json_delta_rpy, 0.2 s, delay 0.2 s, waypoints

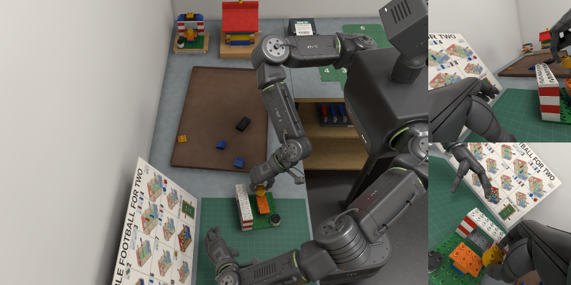R 443 92 110, 0 -1 -100, 100 0 0, 16, tips 13 19 104, 12 58 105, 5 38 53, -8 35 47, -18 35 43. L 577 230 66, -28 -51 -81, -56 78 -30, 81, tips 13 10 103, 18 -89 104, 3 -90 105, -11 -90 102, -24 -88 86. Base. Camera 626 634 1093, -5 -61 -79, -99 14 -5

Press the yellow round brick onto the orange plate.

{"right": {"position": {"x": -5.6, "y": 24.5, "z": -30.6}, "rotation": {"roll": 0.4, "pitch": -0.2, "yaw": -0.4}, "grip": 0.02, "thumb": {"thumb_x": 0.9, "thumb_y": 12.5, "thumb_z": -2.8}, "index": {"index_x": 1.9, "index_y": -12.9, "index_z": -3.1}, "middle": {"middle_x": 0.0, "middle_y": -0.5, "middle_z": 0.6}, "ring": {"ring_x": -0.2, "ring_y": -1.2, "ring_z": 1.2}, "little": {"little_x": 0.3, "little_y": 0.0, "little_z": 0.0}}, "left": {"position": {"x": 0.1, "y": -0.3, "z": 0.0}, "rotation": {"roll": 0.4, "pitch": 0.1, "yaw": 0.2}, "thumb": {"thumb_x": 0.1, "thumb_y": -0.1, "thumb_z": 0.0}, "index": {"index_x": 0.1, "index_y": 0.1, "index_z": 0.0}}, "base": {"forward": 0.6, "left": -0.3, "turn_left": 0.0}}
